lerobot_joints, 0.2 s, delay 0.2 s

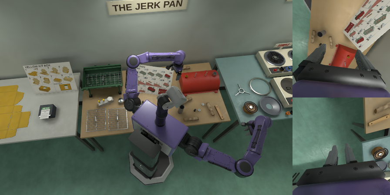R joints 156 81 27 93 -45 -113 95, 454 -518 322, 0 0 -100, 77 64 0, 25. L joints 134 34 57 92 -23 -103 43, 514 165 411, 0 0 -100, 57 82 0, 94. Torso joints 794. Base. Camera -322 -179 1591, 38 30 -88, 61 -79 0
{"right_j1.pos": 156.2, "right_j2.pos": 81.1, "right_j3.pos": 27.1, "right_j4.pos": 93.1, "right_j5.pos": -44.5, "right_j6.pos": -113.0, "right_j7.pos": 94.6, "right_grip.pos": 27, "left_j1.pos": 133.5, "left_j2.pos": 34.5, "left_j3.pos": 57.5, "left_j4.pos": 92.5, "left_j5.pos": -23.4, "left_j6.pos": -102.8, "left_j7.pos": 43.2, "left_grip.pos": 100, "t1.pos": 794.2, "forward.pos": 0.0, "left.pos": 0.0, "turn_left.pos": 0.0}

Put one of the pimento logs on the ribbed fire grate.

{"right_j1.pos": 156.1, "right_j2.pos": 80.7, "right_j3.pos": 27.1, "right_j4.pos": 93.4, "right_j5.pos": -44.5, "right_j6.pos": -112.7, "right_j7.pos": 94.9, "right_grip.pos": 27, "left_j1.pos": 133.7, "left_j2.pos": 35.0, "left_j3.pos": 57.4, "left_j4.pos": 93.0, "left_j5.pos": -23.6, "left_j6.pos": -102.7, "left_j7.pos": 43.1, "left_grip.pos": 100, "t1.pos": 794.1, "forward.pos": 20.6, "left.pos": -1.0, "turn_left.pos": -5.3}
